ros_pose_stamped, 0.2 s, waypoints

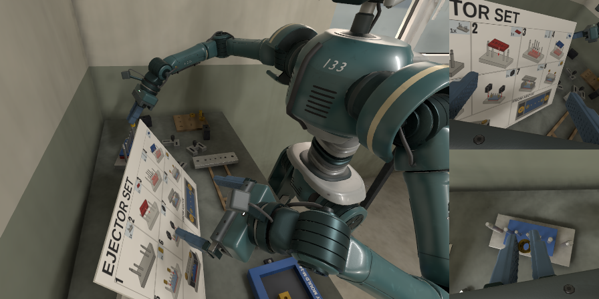R 574 -335 1005, 57 14 -81, 24 -97 0, 15. L 429 190 1094, 52 -75 -40, -71 -64 28, 110. Base. Camera 498 461 1424, -28 -76 -58, -95 30 7
right_pose: {position: {x: 0.5740, y: -0.3353, z: 1.0050}, orientation: {x: -0.944, y: -0.115, z: -0.306, w: 0.039}}
right_gripper: {position: 0.0151}
left_pose: {position: {x: 0.4290, y: 0.1895, z: 1.0935}, orientation: {x: 0.793, y: -0.269, z: 0.441, w: 0.324}}
left_gripper: {position: 0.1100}
base: {forward: 0.0000, left: 0.0000, turn_left: 0.000}

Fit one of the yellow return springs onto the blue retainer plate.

right_pose: {position: {x: 0.5906, y: -0.3172, z: 1.0006}, orientation: {x: -0.893, y: -0.328, z: -0.288, w: 0.109}}
right_gripper: {position: 0.0005}
base: {forward: -0.0001, left: 0.0001, turn_left: 0.000}
